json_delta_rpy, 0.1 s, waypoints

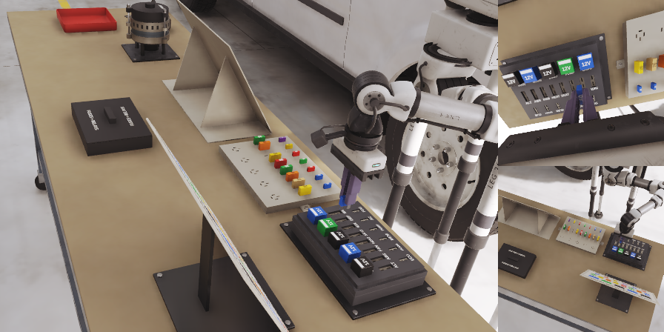R 624 202 94, 0 0 -100, -1 -100 1, 8. Base. Camera 1222 896 687, -40 -75 -52, -90 42 9

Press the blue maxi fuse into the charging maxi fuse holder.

{"arm": {"position": {"x": -0.9, "y": 51.0, "z": 0.0}, "rotation": {"roll": 0.5, "pitch": 0.1, "yaw": 0.1}, "grip": 0.00}, "base": {"forward": 0.2, "left": -0.2, "turn_left": 0.0}}
